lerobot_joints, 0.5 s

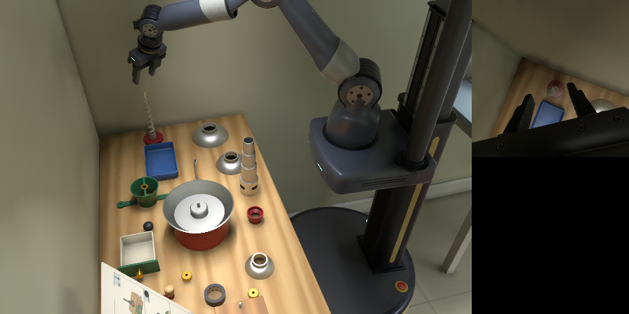R joints 20 49 56 -14 54 -146, 659 -270 259, 27 -31 -91, -75 -66 0, 56. Torso joints 524. Camera 533 939 942, -10 -74 -66, -99 15 -3
{"j1.pos": 20.5, "j2.pos": 49.2, "j3.pos": 55.8, "j4.pos": -14.0, "j5.pos": 54.0, "j6.pos": -145.6, "grip.pos": 51, "t1.pos": 523.8}

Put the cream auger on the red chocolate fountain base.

{"j1.pos": 20.5, "j2.pos": 49.6, "j3.pos": 56.0, "j4.pos": -13.8, "j5.pos": 53.4, "j6.pos": -145.4, "grip.pos": 51, "t1.pos": 523.9}
